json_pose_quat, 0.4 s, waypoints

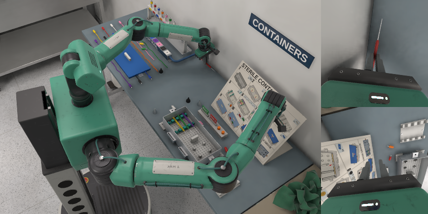R 746 -233 185, 0 0 -100, -98 -21 0, 27. L 799 396 43, 20 4 -98, -96 -21 -20, 8. Base. Camera 83 -794 1274, 21 60 -77, 94 -34 0
{"right": {"position": [0.746, -0.233, 0.185], "rotation": [0.001, -0.777, 0.629, -0.001], "gripper": 0.027}, "left": {"position": [0.799, 0.396, 0.043], "rotation": [0.077, -0.775, 0.623, -0.067], "gripper": 0.008}, "base": [0.000, 0.000, 0.000]}

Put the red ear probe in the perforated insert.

{"right": {"position": [0.745, -0.233, 0.186], "rotation": [0.001, -0.777, 0.629, -0.002]}, "left": {"position": [0.755, 0.348, 0.106], "rotation": [0.070, -0.776, 0.624, -0.060], "gripper": 0.000}}
